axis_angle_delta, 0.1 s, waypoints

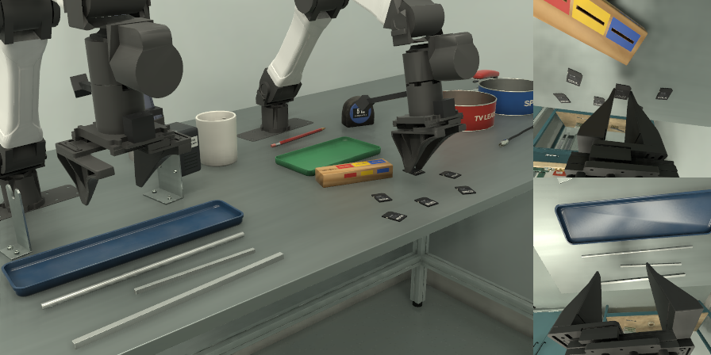R 399 -297 977, -3 0 -100, -1 100 0, 75. L 495 224 887, 21 -3 -98, 15 99 0, 23. Camera 1061 -620 1256, -70 62 -36, 67 74 -4

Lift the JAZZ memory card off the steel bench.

right position: 0.2 0.1 0.0; gripper: 5.3
left position: 0.0 0.0 0.2; rotation: 0.50 0.86 -0.10 0.7; gripper: 2.1
